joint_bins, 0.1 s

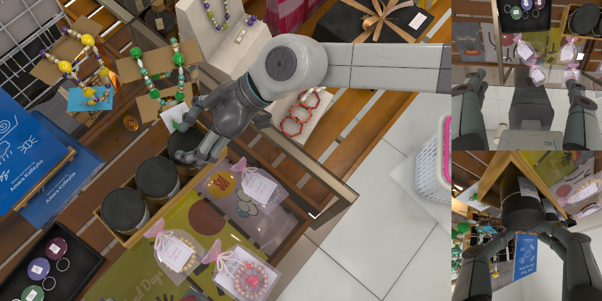R joints -36 123 18 98 -15 35 26, 612 -268 106, 37 60 -71, -76 64 15, 41, tips 0 -30 145, 12 28 146, -12 28 147. L joints 124 27 -98 85 -65 97 -32, 487 52 242, 0 0 -100, 0 -100 0, 126, tips 0 75 145, 12 -74 147, -12 -74 147. Torso joints 284. Camera 396 -119 742, 23 -27 -94, -74 -67 1

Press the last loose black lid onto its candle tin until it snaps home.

125 128 129 128 128 127 126 82 128 128 128 128 128 128 128 128 128 128 128 128 128 128 128 128 255 128 128 128 128 128 128 128 128 128 128
